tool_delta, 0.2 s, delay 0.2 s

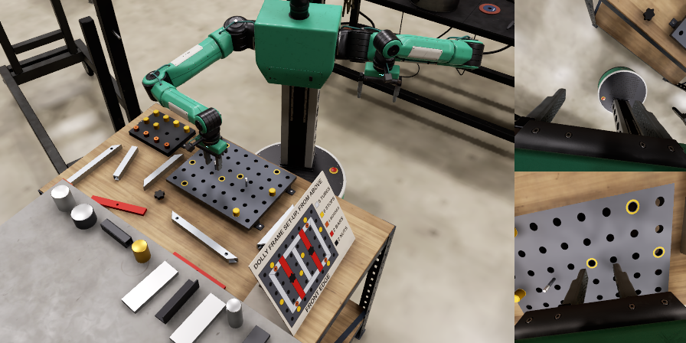R -195 1293 1234, -1 100 -2, -80 1 60, 42. L 390 1081 1345, 0 100 0, -98 0 22, 110. Base. Camera 1411, -2 74 68, 100 3 0

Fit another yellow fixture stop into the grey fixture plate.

R454591499499499500500 L500500499 B500500500
